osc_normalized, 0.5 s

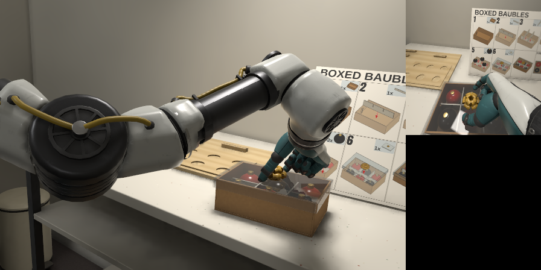R 561 -535 82, 12 53 -84, 98 -22 0, 42, tips 15 8 124, 15 86 125, 7 43 71, -10 41 61, -21 39 56. Base. Camera -86 -769 315, 82 51 -25, 54 -84 5

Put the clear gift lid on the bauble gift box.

[0.000, -0.001, 0.060, 0.000, 0.000, 0.000, 0.14, 0.000, 0.000, 0.000, 0.000, 0.000, 0.000, 0.000, 0.000, 0.000, 0.000, -0.004, 0.007, -0.004, -0.002, 0.018, 0.000, 0.000, 0.000]
